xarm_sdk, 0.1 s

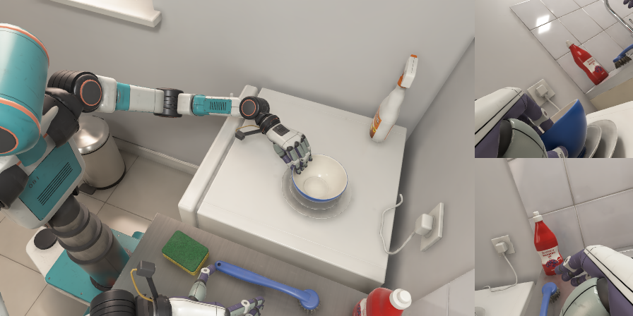R 597 -79 1043, 25 81 -54, 97 -22 11, 93, tips 15 -10 122, 21 103 119, 4 105 123, -13 105 119, -28 101 98. L 626 320 910, 61 -35 -71, -61 36 -71, 0, tips 16 -39 120, 20 -58 121, 2 -50 121, -12 -53 118, -28 -63 108. Camera 664 -247 1715, -21 54 -81, 93 37 1
right.set_servo_cartesian([596.8, -78.6, 1042.6, 168.5, -56.7, 86.7])
right.set_gripper_position(850)
right.move_thumb(14.8, -9.7, 122.0)
right.move_index(21.3, 103.4, 119.1)
right.move_middle(3.9, 105.1, 122.9)
right.move_ring(-12.6, 105.4, 119.5)
right.move_little(-28.3, 101.5, 98.4)
left.set_servo_cartesian([626.0, 319.8, 910.2, -135.1, 0.1, -120.1])
left.set_gripper_position(0)
left.move_thumb(15.9, -39.2, 120.0)
left.move_index(20.1, -57.9, 121.1)
left.move_middle(2.1, -50.5, 120.9)
left.move_ring(-11.8, -52.7, 117.9)
left.move_little(-27.7, -63.4, 107.6)

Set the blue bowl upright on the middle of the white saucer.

right.set_servo_cartesian([596.9, -78.3, 1042.7, 168.5, -56.8, 86.8])
left.set_servo_cartesian([625.6, 319.9, 910.5, -134.8, 0.2, -120.1])
left.move_thumb(17.8, -76.4, 94.9)
left.move_index(20.1, -39.9, 114.1)
left.move_middle(5.3, -40.3, 115.2)
left.move_ring(-11.7, -50.1, 116.5)
left.move_little(-27.2, -61.9, 107.6)
